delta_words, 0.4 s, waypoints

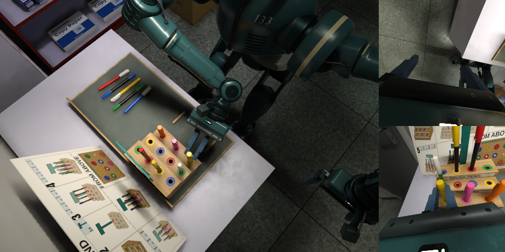R -6 700 175, -49 48 -73, -83 0 56, 17. L 329 636 44, 0 100 0, -72 0 69, 110. Base. Camera 824, -2 94 35, 100 2 0

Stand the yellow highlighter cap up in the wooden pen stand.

R down 11 close 17 L right 0 B500500500
